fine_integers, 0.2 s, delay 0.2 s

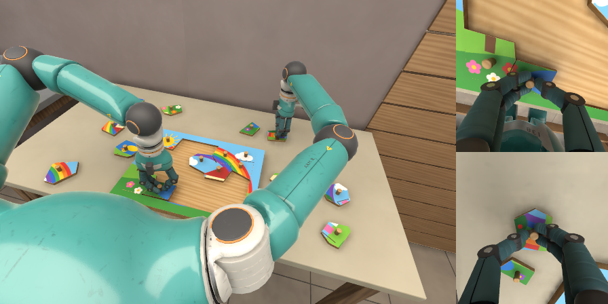R 644 -388 788, 0 -1 -100, -99 -15 0, 8, tips 0 -13 145, 12 12 147, -12 13 147. L 326 -21 800, -1 1 -100, 6 -100 -1, 3, tips 0 11 145, 12 -10 146, -12 -8 147. Base. Camera -40 -210 1325, 71 1 -70, 7 -100 6
64371,-38780,78755,23791,-20404,61,839,0,-1326,14545,1152,1165,14698,-1152,1283,14662,32595,-2056,80041,-31333,-931,83,286,0,1140,14521,1152,-961,14639,-1151,-750,14667,0,0,0

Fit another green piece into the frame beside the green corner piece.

64374,-38777,78705,23797,-20411,66,0,0,-1048,14473,1152,587,14676,-1151,904,14638,32471,-1848,79658,-31340,-932,82,38,0,1051,14528,1151,-858,14615,-1152,-777,14640,-7,-20,0
